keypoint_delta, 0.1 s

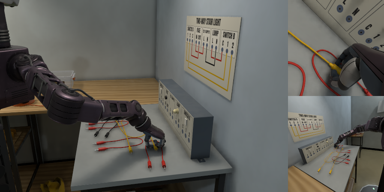R 47 510 842, -1 100 0, 98 1 19, 4, tips 15 26 90, 15 50 92, 5 36 63, -9 33 55, -18 33 50. Base. Camera 1309, 0 32 95, 100 0 0

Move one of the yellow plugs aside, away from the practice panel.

R500500500504500501496500499t500503499i501497499m500500500r500500500l499500500 B500500500
